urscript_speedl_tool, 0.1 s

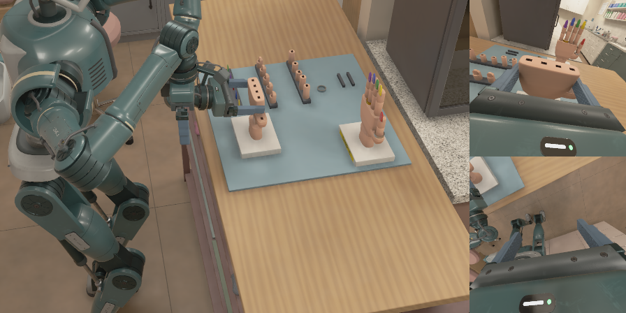R -109 997 1114, 0 100 0, 3 0 -100, 110. L 51 1177 1408, 97 15 19, 20 -1 -98, 98. Base. Camera 2215, 0 70 71, 100 0 0

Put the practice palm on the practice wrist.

speedl(in_tool([0.000, 0.000, 0.000, 0.00, 0.00, 0.00]), a=5) # right
rq_move(0) # right
speedl(in_tool([-0.046, 0.000, 0.010, 0.00, 0.00, 0.00]), a=5) # left
rq_move(52) # left
set_base([0.000, 0.000, 0.00])
